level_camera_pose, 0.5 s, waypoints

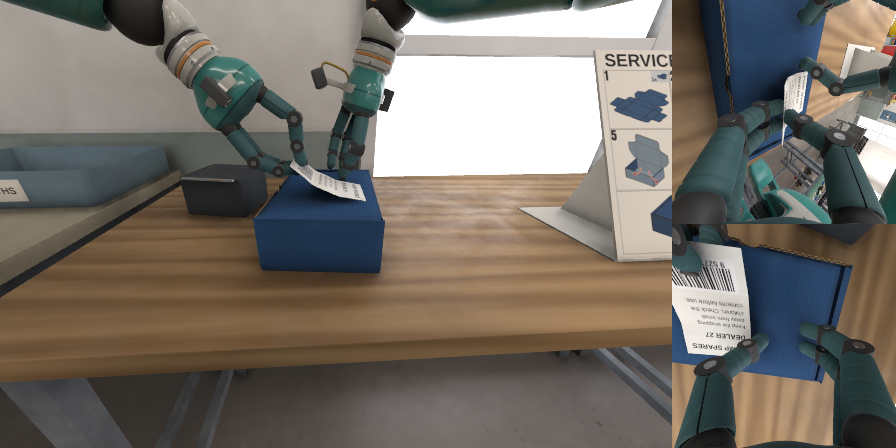R 9 102 442, -29 96 1, -18 -7 98, 34, tips 0 -26 146, 12 25 147, -12 25 147. L -57 78 364, 68 73 1, 73 -68 2, 0, tips 0 7 144, 12 -5 146, -12 -6 146. Base. Head -1 26. Camera 200, 0 44 90, 100 0 0
R502526361471596501482493598034t500500500i500500500m500500500 L486519341568573501573432502000t500500500i500500500m500500500 B500500500 E500500

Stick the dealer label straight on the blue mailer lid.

R504522354471596501482493598034t500499499 L487520343566575497575434497000t500485492i500513494m500511495 B500501500
